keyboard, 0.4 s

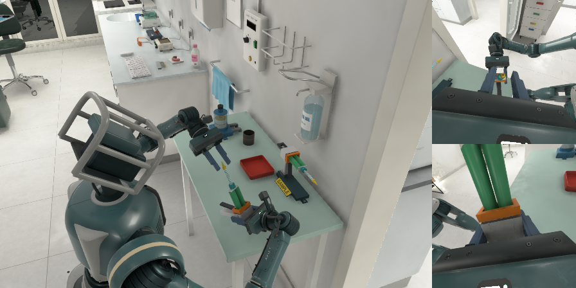R 65 902 886, -64 42 64, 68 -6 73, 58. L 2 709 926, 55 50 -67, -82 17 -54, 32. Base. Camera 1000, -1 56 83, 100 3 0

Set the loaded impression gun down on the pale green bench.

R> x10 L> a14 r19 w15
